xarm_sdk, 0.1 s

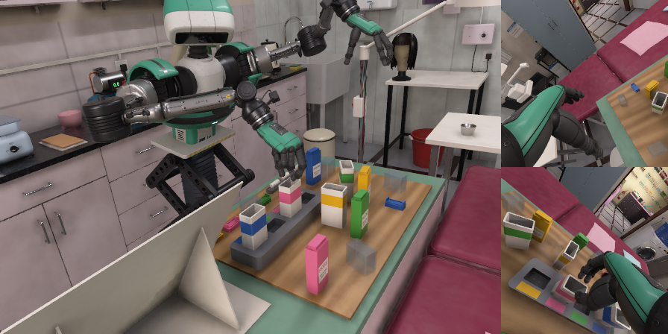R 546 -217 154, 1 -1 -100, 100 2 1, 22, tips 15 27 125, 24 65 126, 7 64 125, -10 40 66, -21 39 60. L 584 168 365, 1 -1 -100, -100 0 -1, 96, tips 15 12 123, 21 -106 124, 4 -106 125, -13 -107 122, -28 -104 102. Base. Camera 997 -918 546, -58 71 -40, 79 60 -9
right.set_servo_cartesian([545.5, -217.5, 153.7, 179.3, 0.4, 91.0])
right.set_gripper_position(198)
right.move_thumb(14.7, 26.7, 124.7)
right.move_index(24.2, 64.5, 125.8)
right.move_middle(6.5, 63.8, 125.4)
right.move_ring(-9.9, 40.3, 65.8)
right.move_little(-21.5, 38.9, 59.6)
left.set_servo_cartesian([583.7, 168.1, 365.1, -179.7, -0.4, -90.0])
left.set_gripper_position(850)
left.move_thumb(15.1, 12.0, 123.1)
left.move_index(21.1, -105.7, 124.2)
left.move_middle(4.0, -106.3, 125.3)
left.move_ring(-12.5, -106.9, 121.6)
left.move_little(-28.1, -104.4, 102.2)
base.move(0.0, 0.0, 0.0)

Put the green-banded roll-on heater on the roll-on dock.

right.set_servo_cartesian([545.8, -217.6, 154.3, 179.3, 0.4, 91.0])
right.set_gripper_position(169)
right.move_thumb(14.6, 30.0, 124.7)
right.move_index(24.2, 64.3, 125.8)
right.move_middle(6.5, 63.8, 125.7)
right.move_ring(-10.0, 40.4, 65.6)
right.move_little(-21.0, 38.9, 59.5)
left.set_servo_cartesian([583.9, 167.9, 364.8, -179.7, -0.4, -90.0])
